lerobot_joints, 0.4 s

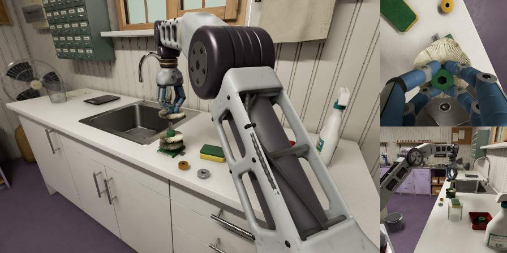R joints -6 41 47 0 93 -98, 987 72 183, 0 0 -100, -24 97 0, 3, tips 19 -11 145, 18 8 146, -18 5 145, -18 -9 145. Torso joints 311. Base. Head -14 24. Camera 331 167 407, 88 -23 -41, -25 -97 0
{"j1.pos": -6.0, "j2.pos": 40.5, "j3.pos": 46.8, "j4.pos": 0.2, "j5.pos": 92.6, "j6.pos": -97.8, "grip.pos": 2, "thumb_x.pos": 19.2, "thumb_y.pos": -10.9, "thumb_z.pos": 145.3, "index_x.pos": 18.4, "index_y.pos": 8.1, "index_z.pos": 145.7, "middle_x.pos": -18.4, "middle_y.pos": 5.0, "middle_z.pos": 145.0, "ring_x.pos": -18.4, "ring_y.pos": -9.3, "ring_z.pos": 145.3, "t1.pos": 310.8, "forward.pos": 0.0, "left.pos": 0.0, "turn_left.pos": 0.0, "pan.pos": -14.5, "tilt.pos": 24.2}

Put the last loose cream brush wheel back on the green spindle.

{"j1.pos": -6.2, "j2.pos": 40.3, "j3.pos": 47.5, "j4.pos": 0.5, "j5.pos": 91.9, "j6.pos": -97.2, "grip.pos": 0, "thumb_x.pos": 18.5, "thumb_y.pos": -1.9, "thumb_z.pos": 141.5, "index_x.pos": 18.4, "index_y.pos": -5.4, "index_z.pos": 139.2, "middle_x.pos": -18.4, "middle_y.pos": -8.7, "middle_z.pos": 138.1, "ring_x.pos": -18.4, "ring_y.pos": 4.6, "ring_z.pos": 138.9, "t1.pos": 310.8, "forward.pos": 0.0, "left.pos": 0.0, "turn_left.pos": 0.0, "pan.pos": -14.3, "tilt.pos": 24.2}
